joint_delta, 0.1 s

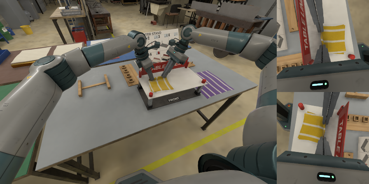R joints 101 62 -99 94 -66 78 -60, 606 -360 137, 0 38 -93, 100 0 0, 2. L joints 90 -9 -84 68 -88 74 -14, 606 -273 136, 0 -38 -93, -100 0 0, 2. Torso joints 647. Base. Camera 132 -29 554, 66 -22 -72, -31 -95 0

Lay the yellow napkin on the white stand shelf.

R500500500499499500499498 L501500499502499500505499 B500500500
